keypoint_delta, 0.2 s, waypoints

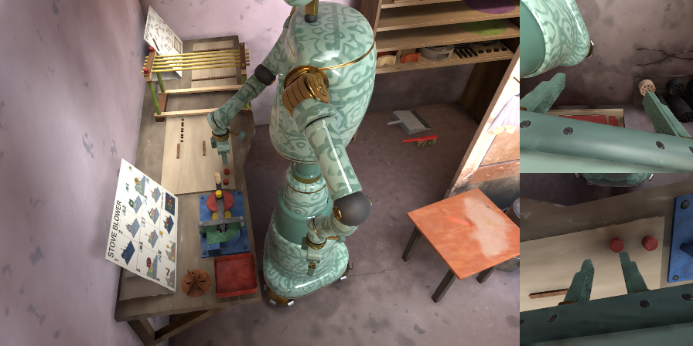R -200 1132 1147, -1 100 0, 17 0 -99, 38. L 135 1224 709, -5 100 5, -17 4 -99, 110. Base. Camera 2020, -3 73 68, 100 4 0

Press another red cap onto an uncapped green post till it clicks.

R500500501 L500500501501499499501500499 B504515481
